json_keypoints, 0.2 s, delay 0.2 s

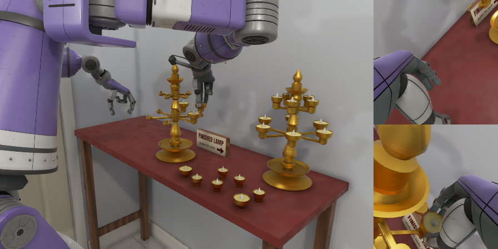R 533 -149 194, 4 1 -100, 97 23 4, 33, tips 15 23 124, 23 72 125, 5 71 125, -10 43 55. L 505 201 123, 0 1 -100, -83 56 0, 52, tips 15 -13 124, 24 -80 125, 6 -81 126, -10 -40 66. Base. Camera -406 -649 431, 82 49 -29, 51 -86 1
{"right": {"points": [528.4, -150.3, 313.4, 507.5, -155.3, 192.4, 559.3, -142.8, 194.7], "thumb": [15.3, 22.9, 123.9], "index": [23.4, 71.5, 125.1], "middle": [5.4, 71.0, 124.9], "ring": [-9.9, 42.9, 55.4]}, "left": {"points": [505.0, 200.6, 242.8, 475.5, 221.6, 122.8, 535.1, 180.9, 122.8], "thumb": [15.1, -13.3, 124.4], "index": [23.7, -80.3, 125.4], "middle": [6.4, -80.6, 125.5], "ring": [-9.8, -40.3, 66.0]}, "base": [0.0, 0.0, 0.000]}

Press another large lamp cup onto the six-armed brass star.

{"right": {"points": [528.6, -150.7, 297.9, 514.8, -153.9, 177.2, 552.5, -144.9, 178.8], "thumb": [18.1, 55.6, 112.0], "index": [21.5, 53.8, 120.2], "middle": [5.3, 53.6, 118.1], "ring": [-9.8, 42.9, 55.4]}, "left": {"points": [505.0, 200.6, 242.7, 475.5, 221.6, 122.8, 535.1, 180.9, 122.7], "thumb": [15.2, -12.8, 124.4], "index": [23.6, -80.9, 125.4], "middle": [6.4, -80.9, 125.5], "ring": [-9.8, -40.3, 66.1]}}
